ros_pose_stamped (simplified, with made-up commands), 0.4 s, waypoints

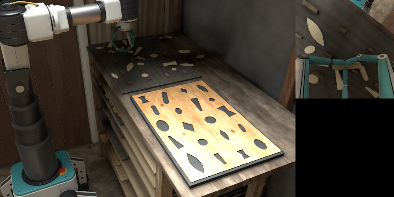R 545 174 13, 0 -3 -100, -3 100 -3, 14, tips 0 -6 166, 7 4 164, -22 14 167. Base. Camera 32 -1200 716, 35 75 -56, 91 -42 0
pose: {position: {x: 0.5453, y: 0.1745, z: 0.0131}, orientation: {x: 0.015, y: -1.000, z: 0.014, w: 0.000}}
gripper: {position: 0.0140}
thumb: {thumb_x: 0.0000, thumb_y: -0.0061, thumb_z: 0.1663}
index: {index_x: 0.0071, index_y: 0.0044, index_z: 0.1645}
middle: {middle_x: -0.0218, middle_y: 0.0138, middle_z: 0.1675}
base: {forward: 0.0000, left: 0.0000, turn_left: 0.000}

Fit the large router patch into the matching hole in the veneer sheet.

pose: {position: {x: 0.5409, y: 0.0075, z: 0.0347}, orientation: {x: -0.155, y: -0.988, z: 0.016, w: 0.002}}
gripper: {position: 0.0005}
thumb: {thumb_x: 0.0000, thumb_y: -0.0025, thumb_z: 0.1645}
index: {index_x: 0.0069, index_y: 0.0043, index_z: 0.1643}
middle: {middle_x: -0.0157, middle_y: 0.0090, middle_z: 0.1647}
base: {forward: 0.0000, left: -0.0001, turn_left: 0.000}
